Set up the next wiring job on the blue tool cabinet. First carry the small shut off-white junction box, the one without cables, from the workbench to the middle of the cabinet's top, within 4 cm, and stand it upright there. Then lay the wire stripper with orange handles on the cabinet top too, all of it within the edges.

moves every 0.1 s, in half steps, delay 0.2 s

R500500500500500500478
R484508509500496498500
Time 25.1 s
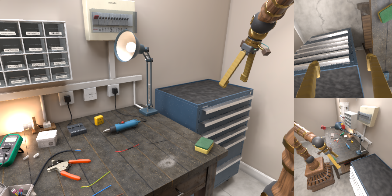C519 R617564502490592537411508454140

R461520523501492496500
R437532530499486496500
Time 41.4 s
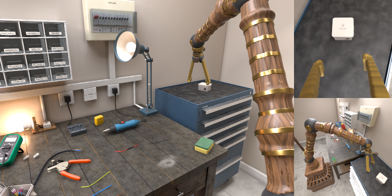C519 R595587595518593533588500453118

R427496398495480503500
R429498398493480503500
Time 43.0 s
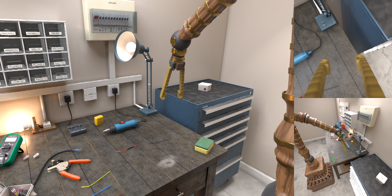C519 R532585501494595530596498527080

R436494391493466503500
R437494389496466501500
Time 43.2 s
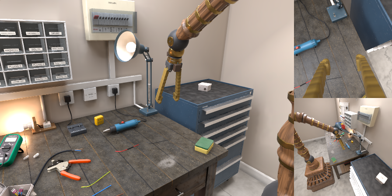C519 R525585489490596528592498539080

R439492390496466501500
R440490390495464503500
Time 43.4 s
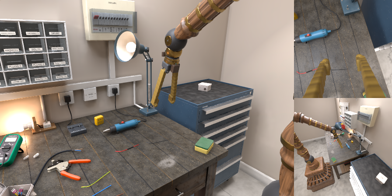C519 R518585477487596526587498550080

R439488390495464503500
R432488392495462503500
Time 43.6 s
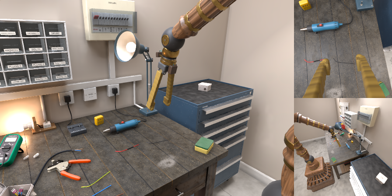C519 R512584465484596524579498561080

R425488397495462503500
R414492409496462501500
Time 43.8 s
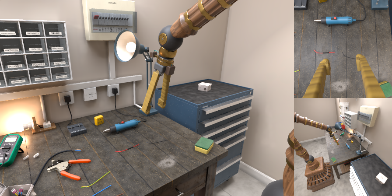C519 R505582453481596521570498571080

R402496421496462501500
R389502435495464503500
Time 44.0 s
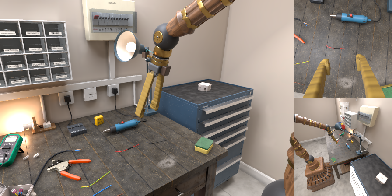C519 R496581442479596519559498580080

R382504448497468505500
R378510455497470505500
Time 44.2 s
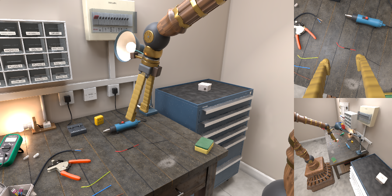C519 R484582435477596515548498588080

R377512461497472504500
R376518465495474503500
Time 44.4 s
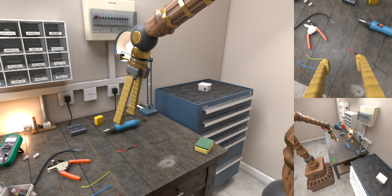C519 R471583429474596513538498592080

R376522469495476503500
R375528473497478504500
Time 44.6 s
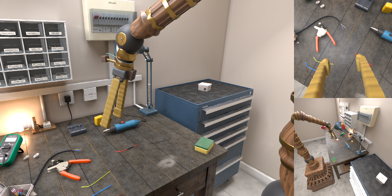C519 R458585425474596509529498596080

R376536475499480504500
R380544478499484504500
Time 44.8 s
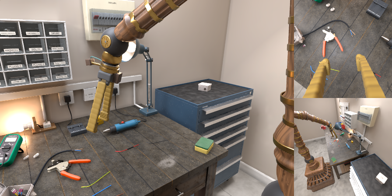C519 R445588422473596507521499598080

R385554483497488504500
R398572488497492504500
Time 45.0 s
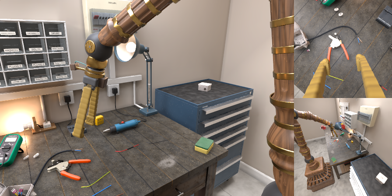C519 R432592419473596505515499599080

R416588491499494504500
R439590498
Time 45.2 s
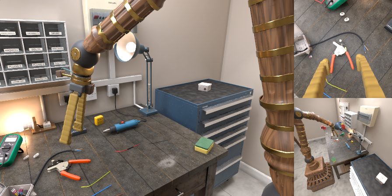C519 R421600418473596504512499599080

R460586504
R473572505
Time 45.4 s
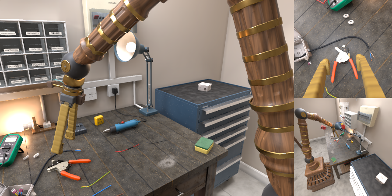C519 R414610417472596504510499599080

R481552502
R491526502
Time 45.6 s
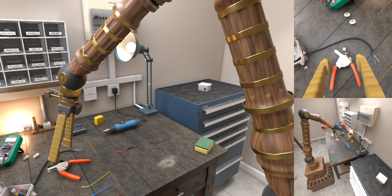C519 R411619418472596503510499599080

R498508502
hold
